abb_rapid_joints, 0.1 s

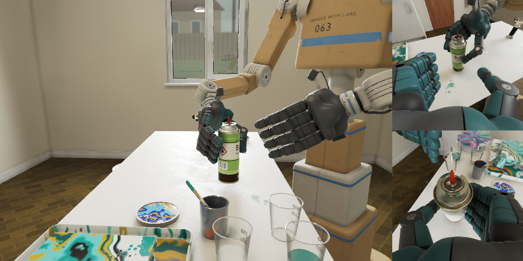R joints 28 8 59 62 -63 14, 644 -64 127, 36 73 -58, 90 -44 0, 58, tips 0 -52 180, 43 32 184, 14 32 184, -14 32 184, -43 32 184. L joints 19 12 78 71 -71 16, 589 78 191, 33 -82 -46, -93 -37 0, 100, tips 0 65 180, 43 -61 184, 14 -61 184, -14 -61 184, -43 -61 184. Torso joints 643. Camera 1227 492 365, -62 -75 -22, -77 64 -1
T_ROB_R: MoveAbsJ [27.6,8.0,59.1,61.7,-63.2,14.3], vmax, fine, tool0;
T_ROB_R: g_MoveTo 58.3;
T_ROB_R: Set_thumb [0.0,-52.3,179.9];
T_ROB_R: Set_index [42.7,31.8,183.6];
T_ROB_R: Set_middle [14.2,31.8,183.6];
T_ROB_R: Set_ring [-14.2,31.9,183.7];
T_ROB_R: Set_little [-42.7,31.8,183.6];
T_ROB_L: MoveAbsJ [18.5,11.9,77.7,70.5,-71.0,16.4], vmax, fine, tool0;
T_ROB_L: g_MoveTo 100.1;
T_ROB_L: Set_thumb [0.0,64.8,180.4];
T_ROB_L: Set_index [42.7,-61.2,183.7];
T_ROB_L: Set_middle [14.2,-61.2,183.7];
T_ROB_L: Set_ring [-14.2,-61.2,183.7];
T_ROB_L: Set_little [-42.7,-61.2,183.7];
Set_torso [643.5];

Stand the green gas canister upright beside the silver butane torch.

T_ROB_R: MoveAbsJ [23.9,11.1,65.8,62.8,-63.0,18.9], vmax, fine, tool0;
T_ROB_R: g_MoveTo 43.6;
T_ROB_R: Set_thumb [0.0,-24.5,175.2];
T_ROB_R: Set_index [42.7,19.1,180.5];
T_ROB_R: Set_middle [14.2,19.1,180.5];
T_ROB_R: Set_ring [-14.2,19.2,180.5];
T_ROB_R: Set_little [-42.7,19.0,180.5];
T_ROB_L: MoveAbsJ [18.5,11.8,77.7,70.5,-71.0,16.5], vmax, fine, tool0;
T_ROB_L: g_MoveTo 99.9;
T_ROB_L: Set_thumb [0.0,64.1,180.5];
T_ROB_L: Set_index [42.7,-61.5,183.7];
T_ROB_L: Set_middle [14.2,-62.3,183.8];
T_ROB_L: Set_ring [-14.2,-61.5,183.7];
T_ROB_L: Set_little [-42.7,-61.5,183.7];
